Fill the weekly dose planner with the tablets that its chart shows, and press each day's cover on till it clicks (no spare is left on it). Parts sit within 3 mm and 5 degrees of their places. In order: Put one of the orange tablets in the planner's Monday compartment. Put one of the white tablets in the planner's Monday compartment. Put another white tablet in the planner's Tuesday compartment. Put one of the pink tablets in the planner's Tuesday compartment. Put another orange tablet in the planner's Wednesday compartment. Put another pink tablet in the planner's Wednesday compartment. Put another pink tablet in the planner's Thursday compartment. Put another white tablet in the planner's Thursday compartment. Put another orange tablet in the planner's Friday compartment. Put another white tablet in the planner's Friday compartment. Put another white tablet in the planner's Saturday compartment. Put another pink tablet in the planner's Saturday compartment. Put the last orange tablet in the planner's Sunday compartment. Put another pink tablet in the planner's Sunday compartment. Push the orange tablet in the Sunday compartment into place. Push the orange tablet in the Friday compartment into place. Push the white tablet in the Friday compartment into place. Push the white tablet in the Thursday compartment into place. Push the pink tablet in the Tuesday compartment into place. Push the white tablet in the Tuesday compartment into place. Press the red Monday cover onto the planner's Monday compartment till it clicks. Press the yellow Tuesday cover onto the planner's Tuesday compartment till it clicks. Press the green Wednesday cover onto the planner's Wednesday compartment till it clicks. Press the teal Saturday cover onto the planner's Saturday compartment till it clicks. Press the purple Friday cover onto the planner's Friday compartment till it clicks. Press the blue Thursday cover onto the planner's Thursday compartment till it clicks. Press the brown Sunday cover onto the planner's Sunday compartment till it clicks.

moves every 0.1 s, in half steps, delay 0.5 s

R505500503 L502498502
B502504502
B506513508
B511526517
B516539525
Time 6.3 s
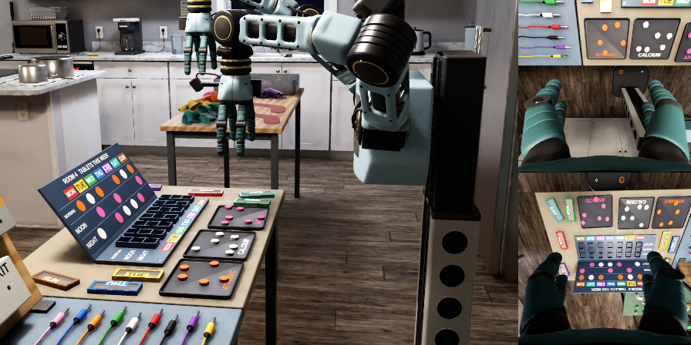C515 R463537645500600500485500401112t519434631i519566631m481566631r481434631e529513668 L488565550500600500515500599112t519566631i519434631m481434631r481566631e549518505

B520549530
B523555534
B523556535
B522553533
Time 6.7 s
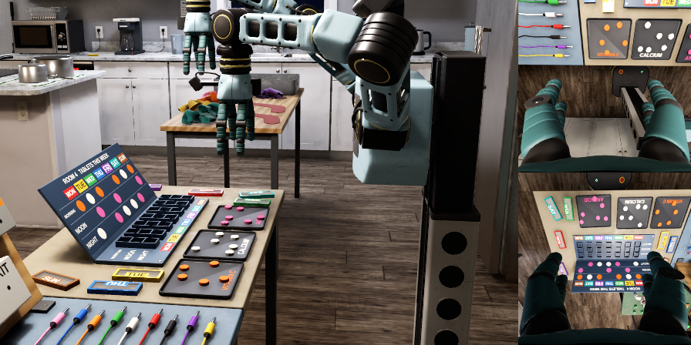C515 R461537642500600499486499401112t519434631i519566631m481566631r481434631e528513666 L488564547500600500514500599112t519566631i519434631m481434631r481566631e549518503

B519546529
B515537523
B510525516
B505511507
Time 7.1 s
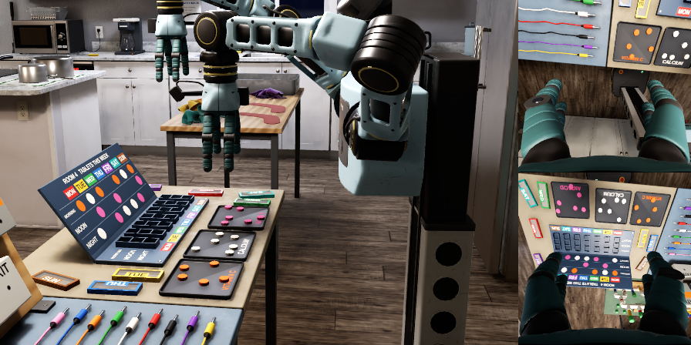C515 R447538609500600500495500400112t519434631i519566631m481566631r481434631e513514643 L482565518500600500505500600112t519566631i519434631m481434631r481566631e548518483

hold
hold
hold
hold
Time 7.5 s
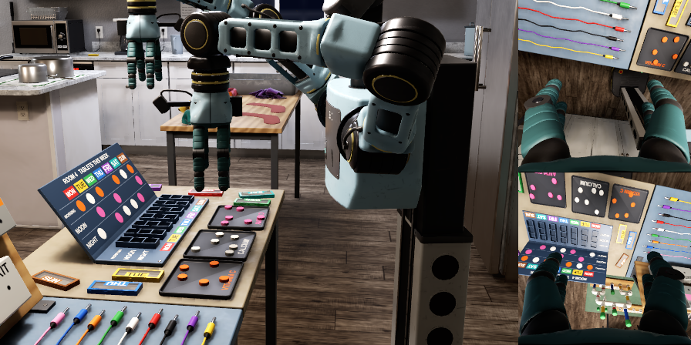C515 R438537581500600500503500400112t519434631i519566631m481566631r481434631e501513619 L480565492500600501497499600112t519566631i519434631m481434631r481566631e549517461

hold
R502500498
hold
hold
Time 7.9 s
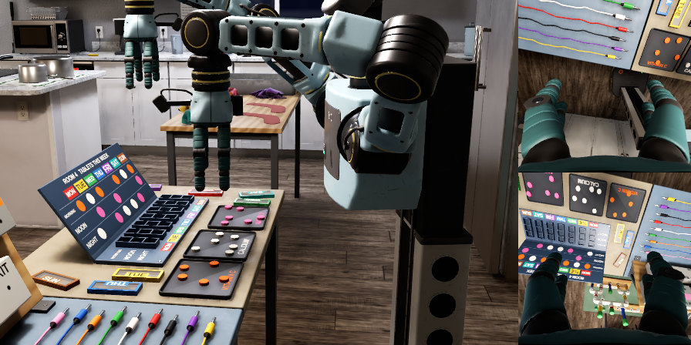C515 R438537581500600500504500400112t519434631i519566631m481566631r481434631e499513615 L480564493500600500497500600112t519566631i519434631m481434631r481566631e549517458

hold
hold
hold
hold
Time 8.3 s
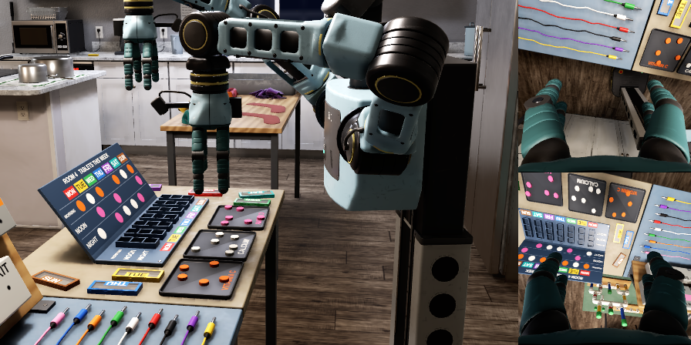C515 R438537579500600500504500400112t519434631i519566631m481566631r481434631e499513614 L480565491500600501496499600112t519566631i519434631m481434631r481566631e549518458

hold
hold
hold
hold
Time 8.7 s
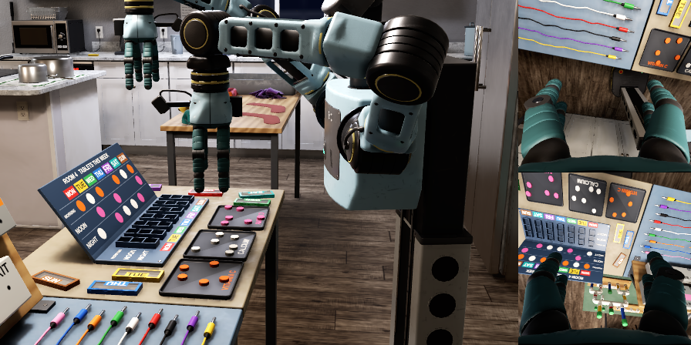C515 R438537579500600500504500400112t519434631i519566631m481566631r481434631e499513614 L480565491500600500496500600112t519566631i519434631m481434631r481566631e549518458

hold
hold
hold
hold
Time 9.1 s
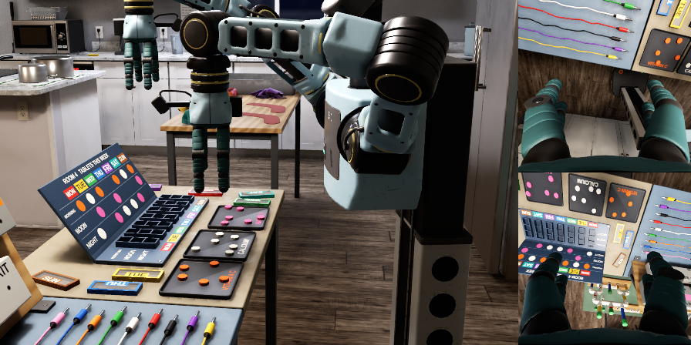C515 R438537579500600500504500400112t519434631i519566631m481566631r481434631e499513614 L480565491500600500496500600112t519566631i519434631m481434631r481566631e549518458

R503496503 L503496503
R503484503e498488498 L502484502e498484500
R503468503e498470498 L502468502e498468500
R503450503e497456497 L502448502e498450500
R505438503e495458487 L503436503e498444502
R505438503e493460485 L503436503e497442505
R504442501e496460489 L503442503e497446503
R502448502e497454495 L502448502e498448500
R503448503e498450498 L502446502e498448500
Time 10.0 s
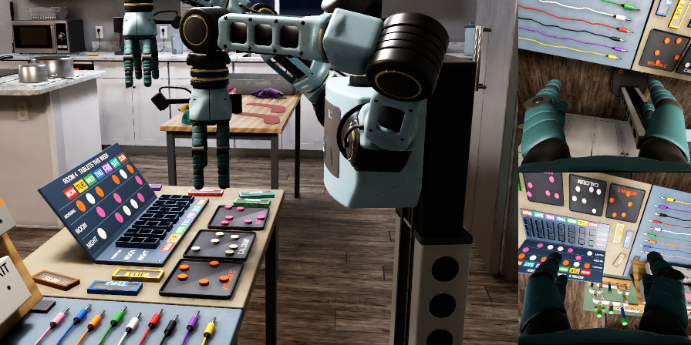C515 R438535579500600500504500400112t519434631i519566631m481566631r481434631e499512614 L480562491500600500496500600112t519566631i519434631m481434631r481566631e549515458

R503450503e498448502 L502448502e498448500
R503460503e503440514 L503458503e498450498
R503476503e503456512 L503476503
Re502478508
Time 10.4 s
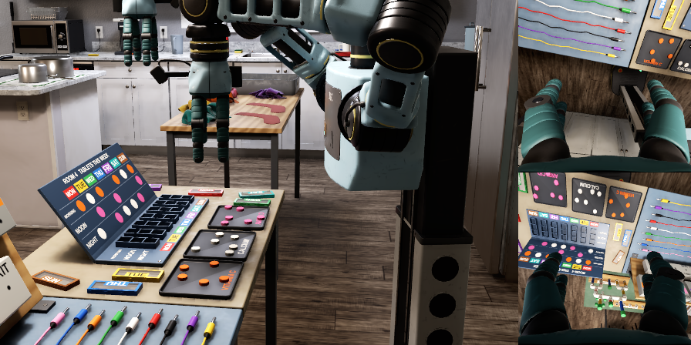C515 R438525579500600500504500400112t519434631i519566631m481566631r481434631e498504613 L480553491500600500496500600112t519566631i519434631m481434631r481566631e549506459

hold
hold
hold
hold
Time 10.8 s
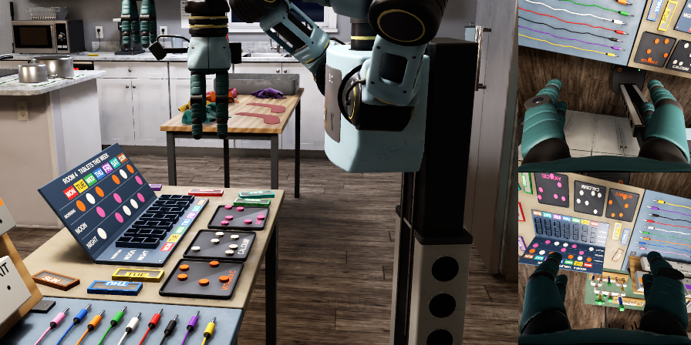C515 R438516579500600500504500400112t519434631i519566631m481566631r481434631e498494613 L480543491500600500496500600112t519566631i519434631m481434631r481566631e549497459

R510522506500484498500t500504500i500496500m500496500r500504500
R513550505500464498500t500512500i500488500m500488500r500512500e499488551
R520588506501438496500t500512500e492490575
R522612506501420496500t500511500i500489500m500489500r500511500
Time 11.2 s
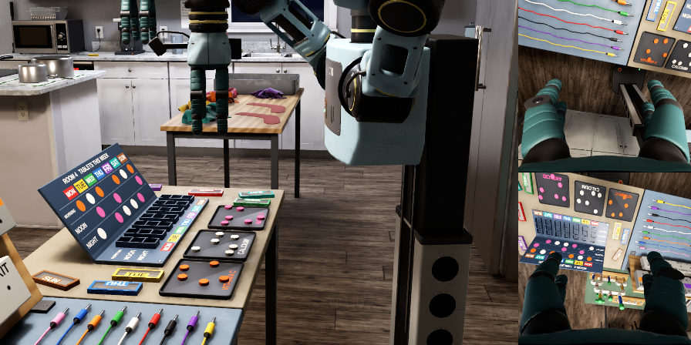C515 R438515579500600500504500400112t519434631i519566631m481566631r481434631e498491614 L480542491500600500496500600112t519566631i519434631m481434631r481566631e549495458

R523628503501408494500t500511500i500489500m500489500r500511500
R523634501503402493500t500511495i500489498m500489498r500511498
R522638499503400495500t500511490i500490493m500490493r500510493
R520638500505402495500t500516482i500487486m500487486r500513486
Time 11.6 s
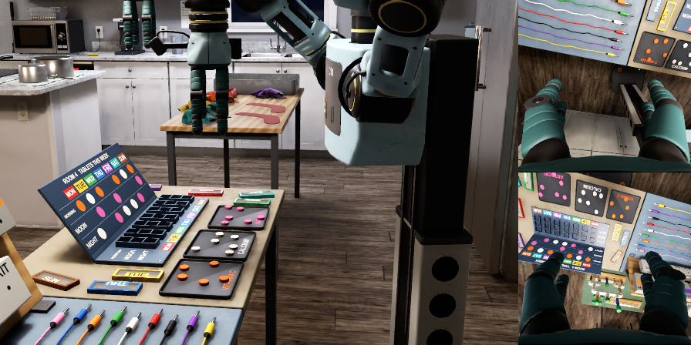C515 R438518579501600500512500401105t519440632i519561632m481561632r481439632e499489618 L480542491500600500496500600112t519566631i519434631m481434631r481566631e549495458

R518636498505402497500t500514485i500485483m500485483r500515483 L502498502
R518636496505402497500t500510489i500487486m500487486r500513486
R515636493506402499500t500509494i500491490m500491490r500509490e471546496
R516636490506402499500t500508497i500492494m500492494r500508494e471548490
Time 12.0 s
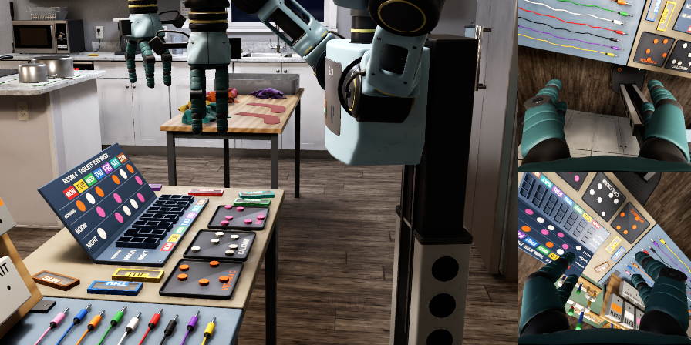C515 R442539580504600503560500420076t519455630i519547631m481547631r481453631e496491630 L480542492500600500496500600112t519566631i519434631m481434631r481566631e549495458

R516636488506402501500t500503499i500492497m500492497r500508497e472550484
R517636486506402501500t500501500i500500499m500500499r500500499
R517636484505402503500t500505498i500496497m500496497r500504497
R517634482505404503500t500502499i500497499m500497499r500503499
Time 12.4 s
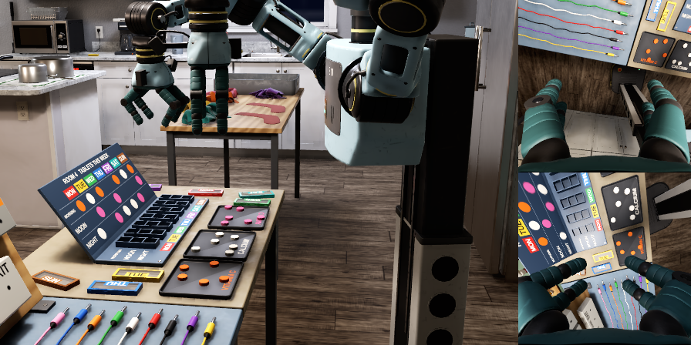C515 R444564579503600508595500468042t519473612i519530615m481530615r481470615e491498634 L480542491500600500496500600112t519566631i519434631m481434631r481566631e549495458

R518634480503404505500t500502499i500495498m500495498r500505498
R520634477503404505500t500499501i500498501m500498501r500502501
R524634477504404507500t500502499i500498499m500498499r500502499
R526630476502406508500t500500501i500500501m500500501r500500501e484584483
